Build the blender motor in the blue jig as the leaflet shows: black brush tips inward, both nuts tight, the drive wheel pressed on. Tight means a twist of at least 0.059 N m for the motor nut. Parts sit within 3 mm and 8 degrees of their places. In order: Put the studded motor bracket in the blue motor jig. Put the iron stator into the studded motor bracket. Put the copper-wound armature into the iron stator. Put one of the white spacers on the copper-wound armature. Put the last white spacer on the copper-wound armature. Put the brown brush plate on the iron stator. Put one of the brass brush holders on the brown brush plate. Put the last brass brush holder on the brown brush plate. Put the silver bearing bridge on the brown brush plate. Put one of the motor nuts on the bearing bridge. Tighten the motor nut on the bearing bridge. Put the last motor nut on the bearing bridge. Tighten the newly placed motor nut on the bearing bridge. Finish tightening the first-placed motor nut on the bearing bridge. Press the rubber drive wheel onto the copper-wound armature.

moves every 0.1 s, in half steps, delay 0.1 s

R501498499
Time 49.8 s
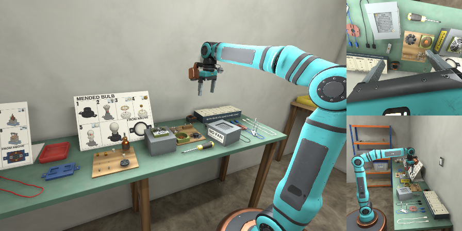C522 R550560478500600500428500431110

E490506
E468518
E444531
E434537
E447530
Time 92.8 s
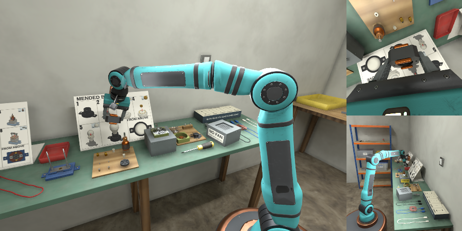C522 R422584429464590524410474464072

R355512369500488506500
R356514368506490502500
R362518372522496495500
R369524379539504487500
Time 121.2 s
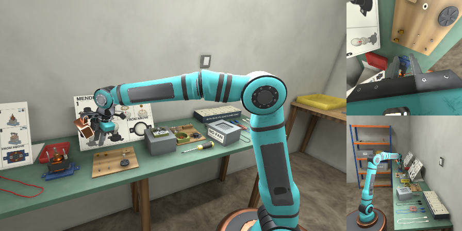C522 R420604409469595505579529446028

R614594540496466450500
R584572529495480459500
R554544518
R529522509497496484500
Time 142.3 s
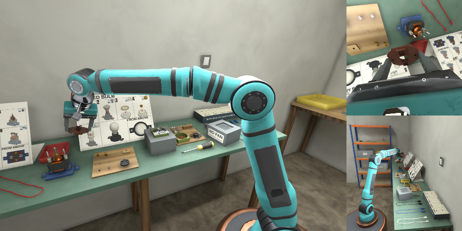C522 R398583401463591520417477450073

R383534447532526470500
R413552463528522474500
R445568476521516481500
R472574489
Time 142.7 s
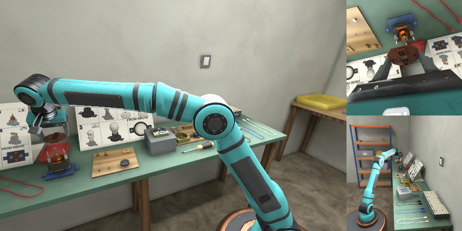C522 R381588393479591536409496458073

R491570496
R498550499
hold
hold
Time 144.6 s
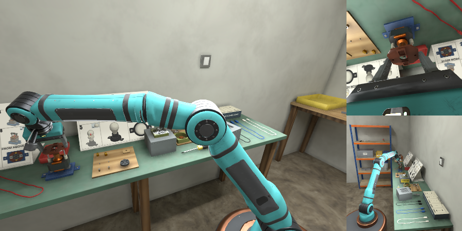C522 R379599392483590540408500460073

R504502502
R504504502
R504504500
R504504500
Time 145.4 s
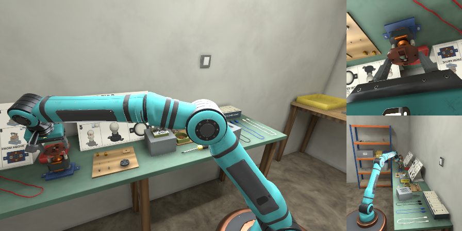C522 R379601393483590540408500461073

R502498501500500500500
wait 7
R502500501
R502502501
hold
R502504501
hold
hold
R502502501
hold
R503504499
hold
R500502500
R499502502
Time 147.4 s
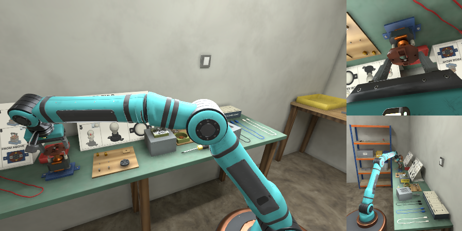C522 R379601393483590540408500461073

hold
R501504503
hold
R506498501
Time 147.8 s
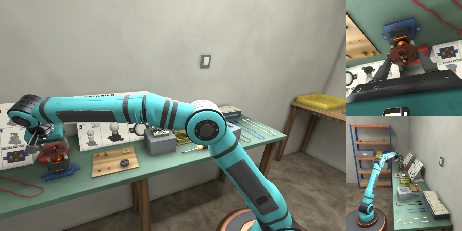C522 R379602393483590540408500461073

R504498500
R504502500
R503506499
R503508499
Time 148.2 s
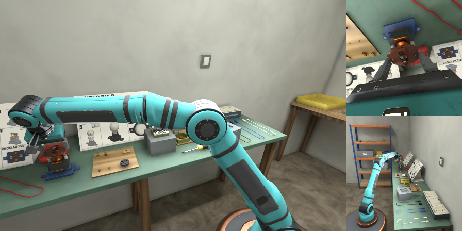C522 R379603392483590540408499461073

R503506499
R503506499499500502500
R503506499
R502508501
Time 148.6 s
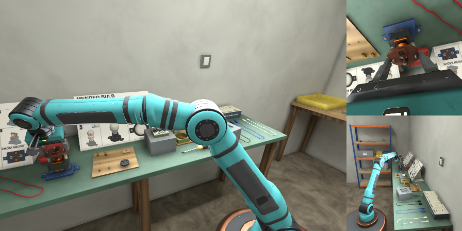C522 R379604392483590540408499461073

R502508501
R502508501
R503508499
R503508499
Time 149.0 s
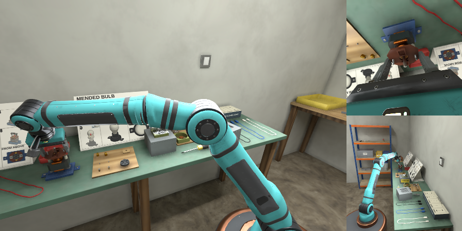C522 R379606393482590540408499461073

R503508499
R503508499
R504510502
R504510502
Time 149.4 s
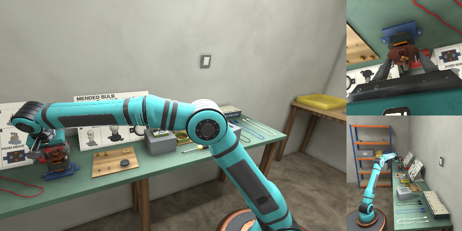C522 R379608392482590540408499461073

R504510502
R503508499
R503508499
R503508499
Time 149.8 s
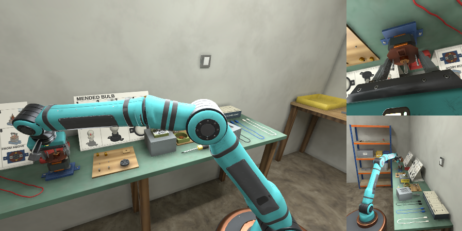C522 R379610392482590540408499461073

R503510499
R502512501
hold
R502512501498500499500
R502508501501500498500
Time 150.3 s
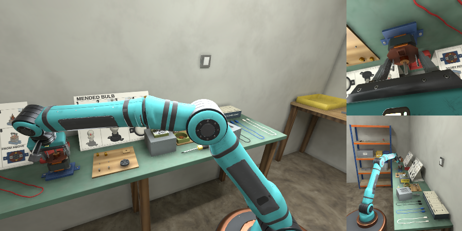C522 R379610392482590540408499461073

hold
R501506503503500497500
hold
R503496499500500500500
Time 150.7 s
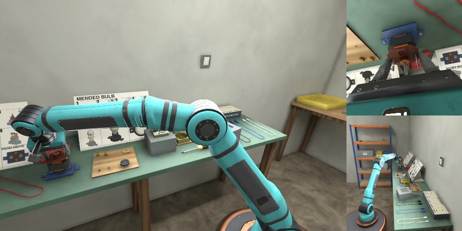C522 R379610392482590541408500461073

hold
hold
hold
hold
R502496501500500500514
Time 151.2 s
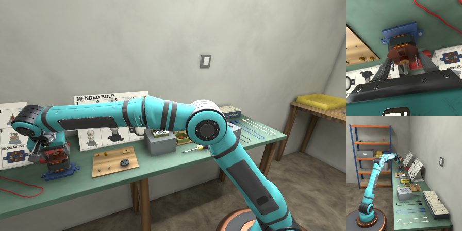C522 R379610392482590541408500461073

R502496501500500500511
hold
hold
R504496500
hold
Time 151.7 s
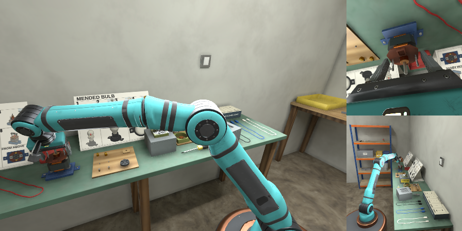C522 R379610392483590541408500461084

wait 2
R503480499
R503462499
R503432499
R504408502
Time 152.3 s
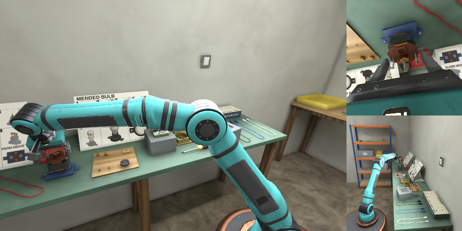C522 R379606392483590541408500461084

R505390504499500502500
R513390510498498504500
R538432529496494509500
R563484551494488513460
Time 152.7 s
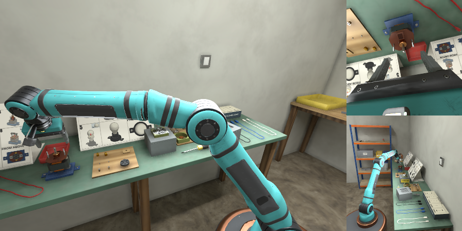C522 R379593393482590540408499460084

R586538573494484513460
R597576581496482509460
R601602582500484504473
R601614579504488497500
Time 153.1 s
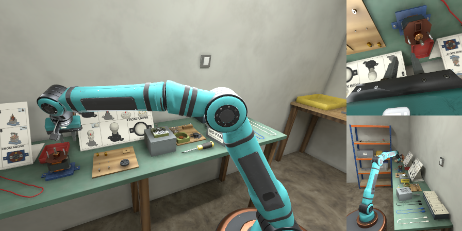C522 R392599405473589536412493453023

R595614572506494494500
R586604564508500491500
R567586552
R550562538504502493500
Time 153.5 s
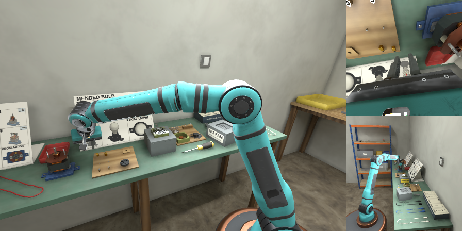C522 R404614414475589538413496451023

R531538522503502495500
R518518513
hold
hold
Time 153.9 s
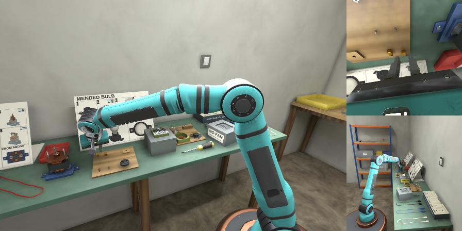C522 R408621417477589539413500451023

hold
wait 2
R501504503
R496514507
R494522510
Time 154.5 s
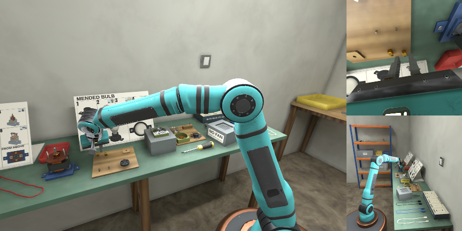C522 R408622418478589540413500451023

R493526512
R497518510
hold
hold
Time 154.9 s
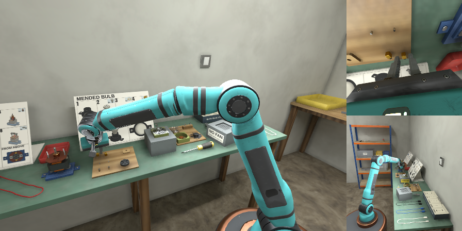C522 R407625419478589540413500451023

R502498501500498500477
hold
hold
hold
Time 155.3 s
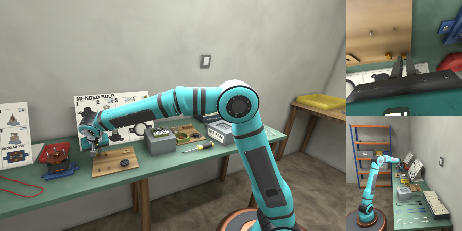C522 R407626420478589540413500451011

hold
hold
hold
hold
